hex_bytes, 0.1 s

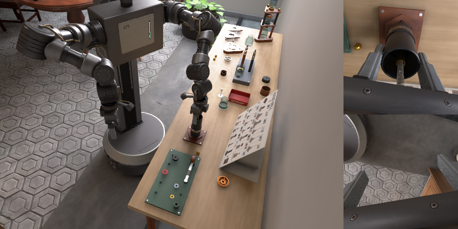R -230 802 726, 0 100 0, 10 0 -100, 110. L 163 903 883, 0 100 1, 49 -1 87, 51. Base. Camera 1764, 2 70 71, 100 -3 0

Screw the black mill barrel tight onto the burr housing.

80080080080080080000080080080080080080066F800800800
